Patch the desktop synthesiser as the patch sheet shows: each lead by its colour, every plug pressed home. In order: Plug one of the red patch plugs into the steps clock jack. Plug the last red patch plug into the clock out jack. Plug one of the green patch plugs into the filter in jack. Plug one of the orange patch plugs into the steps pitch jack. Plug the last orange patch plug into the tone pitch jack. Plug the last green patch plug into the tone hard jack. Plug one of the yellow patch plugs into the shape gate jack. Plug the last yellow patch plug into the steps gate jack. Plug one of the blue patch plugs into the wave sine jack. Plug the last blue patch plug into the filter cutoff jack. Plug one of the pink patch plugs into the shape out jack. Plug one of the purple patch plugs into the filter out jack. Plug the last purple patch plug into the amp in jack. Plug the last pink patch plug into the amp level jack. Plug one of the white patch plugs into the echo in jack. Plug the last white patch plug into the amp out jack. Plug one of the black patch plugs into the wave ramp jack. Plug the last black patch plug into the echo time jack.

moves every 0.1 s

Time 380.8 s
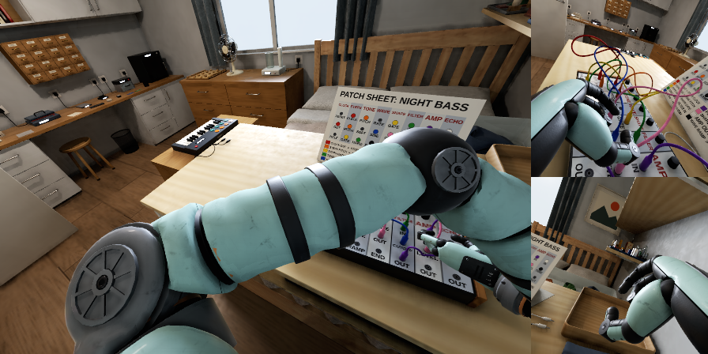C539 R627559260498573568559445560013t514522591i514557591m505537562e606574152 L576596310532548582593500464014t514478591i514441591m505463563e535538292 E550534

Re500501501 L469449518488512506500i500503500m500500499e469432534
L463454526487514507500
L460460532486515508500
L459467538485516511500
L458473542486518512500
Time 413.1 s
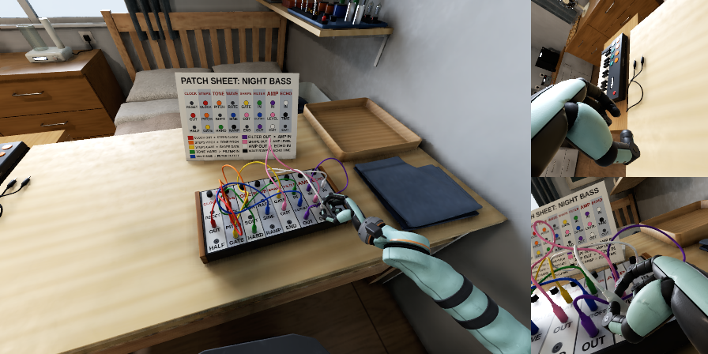C547 R541611326413542525526496596001t515528590i518546591m505538552e620602235 L356578298490598486581500442013t514478591i514443591m505463562e373525216 E491537

R498502497502500502500
R499501498
hold
hold
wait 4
R500500501
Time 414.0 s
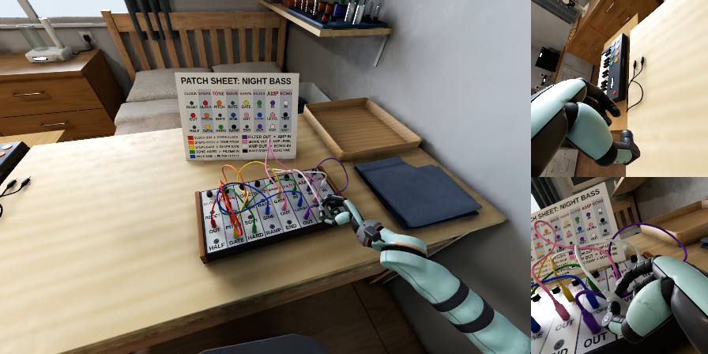C547 R540612325412541526526495596001t515528590i518546591m505538552e618604234 L356578298490598486581500442013t514478591i514443591m505463562e373525216 E491537

R500501502t502508496m500500501
R500501502
R500501502
R500501502
R499501501
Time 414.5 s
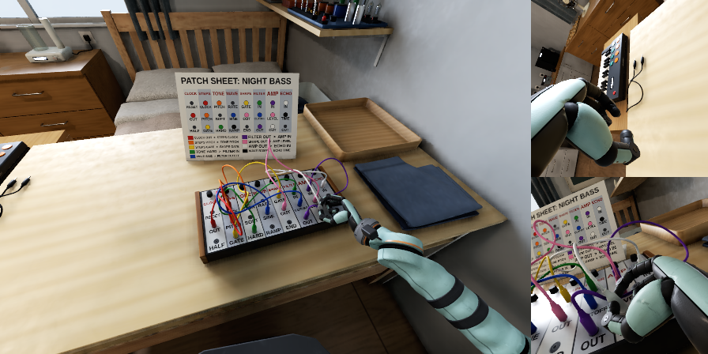C547 R540613327412540526526495596001t516528590i518546591m505538553e618604235 L356578298490598486581500442013t514478591i514443591m505463562e373525216 E491537

hold
R501500499
hold
hold
R502499498t502509496i499491494
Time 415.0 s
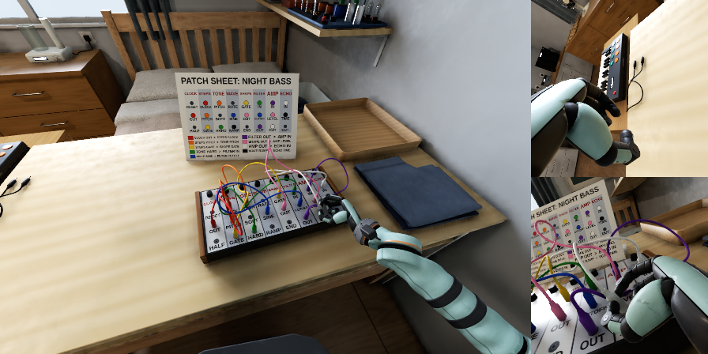C547 R540614327412541526526495596002t516528590i518546591m505538553e618604235 L356578298490598486581500442013t514478591i514443591m505463562e373525216 E491537

R503499498t502508497i499492495
R504499499t502509496i499491494
R504498499t501508497i498492495
R504499498t501510496i501490494
R504499498t502512494i503488492
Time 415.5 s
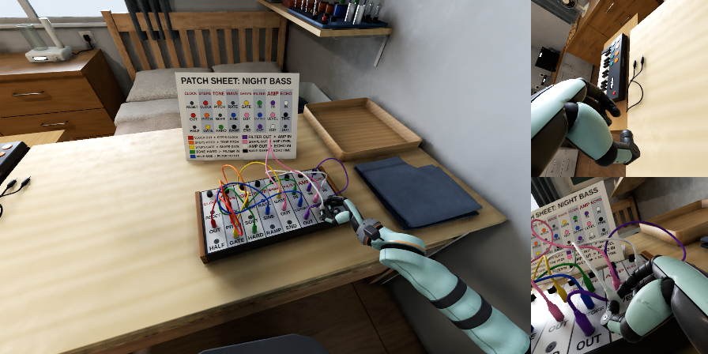C547 R541614327412541526526495596002t517528590i515547592m505538553e619603235 L356578298490598486581500442013t514478591i514443591m505463562e373525216 E491537

Rt501514493i503487491
Rt502515492i504485489
Rt502517491i504483488
Rt501517490i504483487
hold
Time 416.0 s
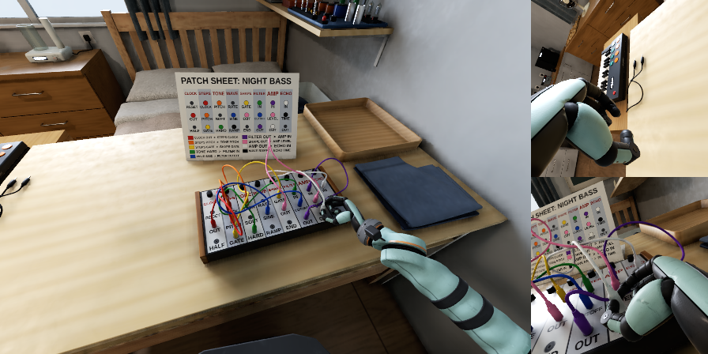C547 R542614327412541526526495596001t517529590i515547592m505538553e619603235 L356578298490598486581500442013t514478591i514443591m505463562e373525216 E491537

hold
hold
R502499499
hold
hold
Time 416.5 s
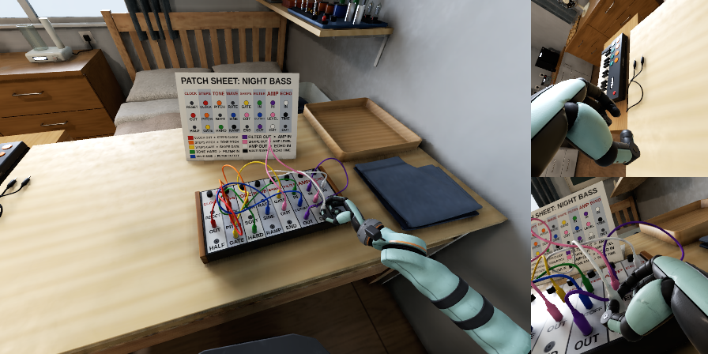C547 R542614327412540526526495596001t517529590i516547592m505538553e619603235 L356578298490598486581500442013t514478591i514443591m505463562e373525216 E491537

R502499498
R503500497
R502501498
R502502498
R502502498
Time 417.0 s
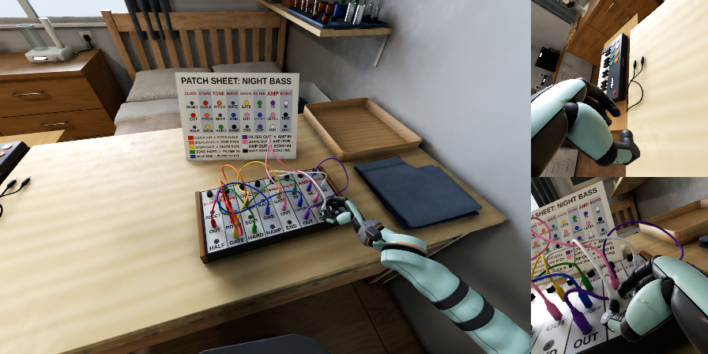C547 R542614326412540526526495596001t517529590i516547592m505538553e620603234 L356578298490598486581500442013t514478591i514443591m505463562e373525216 E491537

R502502498
R501502498
hold
Ri504482486
hold
hold
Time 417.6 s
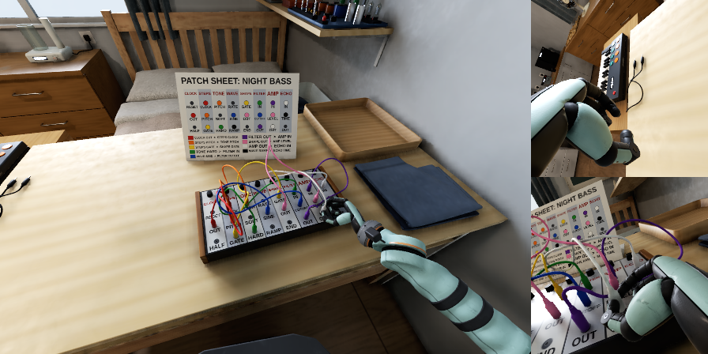C547 R542615326412540526526495596001t517529590i516548592m505538553e619603234 L356578298490598486581500442013t514478591i514443591m505463562e373525216 E491537

R502503498
R502505498
R501506498
R501507498
R501507498
